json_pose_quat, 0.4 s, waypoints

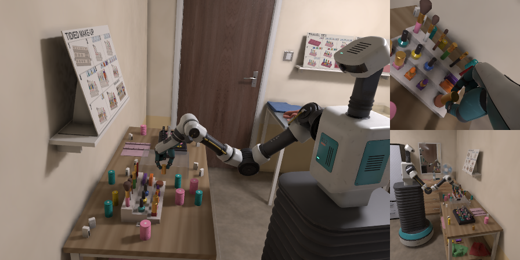R 578 -344 130, -1 0 -100, 100 1 -1, 7, tips 16 31 124, 16 62 125, 7 44 64, -10 41 58, -21 41 52. Base. Camera 687 693 751, -20 -90 -39, -98 19 8
{"arm": {"position": [0.578, -0.344, 0.130], "rotation": [0.002, -0.704, -0.710, 0.005], "gripper": 0.007, "thumb": [0.016, 0.031, 0.124], "index": [0.016, 0.062, 0.125], "middle": [0.007, 0.044, 0.064], "ring": [-0.010, 0.041, 0.058], "little": [-0.021, 0.041, 0.052]}, "base": [0.000, 0.000, 0.000]}

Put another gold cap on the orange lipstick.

{"arm": {"position": [0.578, -0.345, 0.130], "rotation": [0.003, -0.704, -0.710, 0.004], "gripper": 0.000, "thumb": [0.015, 0.037, 0.123], "index": [0.016, 0.055, 0.124], "little": [-0.021, 0.040, 0.053]}, "base": [-0.001, 0.031, 0.092]}
